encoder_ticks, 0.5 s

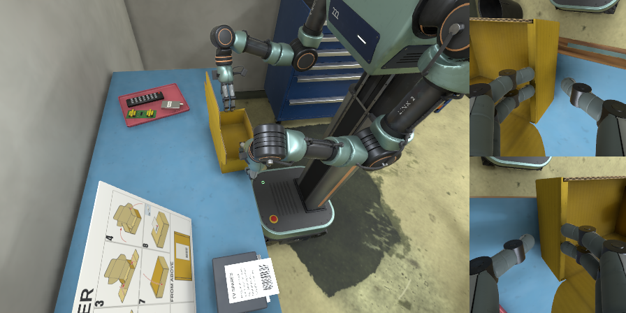R joints -2 0 111 28 -109 -86, 389 -136 77, -3 44 -90, -8 89 44, 30, tips 0 -24 145, 12 23 147, -12 23 146. L joints -7 -2 117 24 -107 -79, 371 130 78, 3 -42 -91, -6 90 -42, 30, tips 0 24 145, 12 -23 146, -12 -23 147. Torso joints 784. Base. Camera 516 517 662, -15 -57 -81, -98 18 6
2030,2051,3306,2367,808,1072,30,0,-24,145,12,23,147,-12,23,146,1964,2021,3379,2318,835,1147,30,0,24,145,12,-23,146,-12,-23,147,784,0,0,2048

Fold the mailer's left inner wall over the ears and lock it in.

2026,2036,3294,2331,817,1058,26,0,-24,145,12,16,147,-12,23,147,1961,2016,3344,2305,866,1130,30,0,25,145,12,-23,148,-12,-23,147,782,0,0,2048
